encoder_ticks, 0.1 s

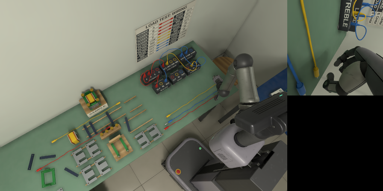R joints 121 32 -18 128 14 69 -55, 339 -429 45, -9 -71 -69, 99 -15 2, 10, tips 15 23 91, 14 56 91, 5 37 62, -8 34 55. Torso joints 796. Base. Camera 224 442 1329, 28 -28 -92, -68 -73 1
3428,2406,1841,3504,2207,2828,1424,10,15,23,91,14,56,91,5,37,62,-8,34,55,796,0,0,2048

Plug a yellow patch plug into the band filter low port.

3425,2399,1830,3478,2218,2768,1400,11,15,23,91,14,56,91,5,37,62,-8,34,55,796,0,0,2048
